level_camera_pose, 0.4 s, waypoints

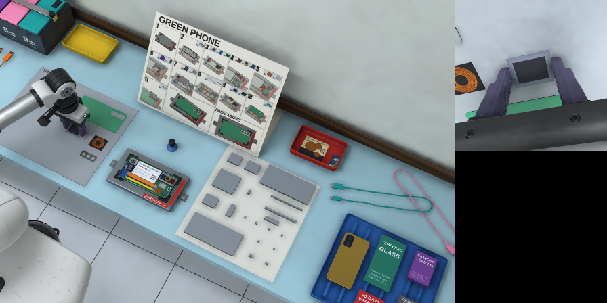R -398 1615 1015, 0 100 0, -89 0 46, 48. Base. Camera 1627, 3 86 50, 100 -4 0
R400904504500600500411500546048 B500500500

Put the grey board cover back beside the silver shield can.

R402897502500600500411500546045
